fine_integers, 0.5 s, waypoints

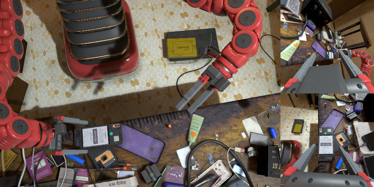R 690 -45 74, 8 57 -82, 99 -14 0, 80. L 670 279 167, 53 -73 -43, -5 -53 85, 80. Camera 781 123 888, -24 4 -97, 18 98 0
68971,-4513,7351,-20144,-17552,-6379,8000,66954,27886,16723,20514,2778,6151,8000

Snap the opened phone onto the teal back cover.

68602,-2415,5554,-21654,-20697,-3890,8000,63213,21487,20178,16927,995,8883,8000
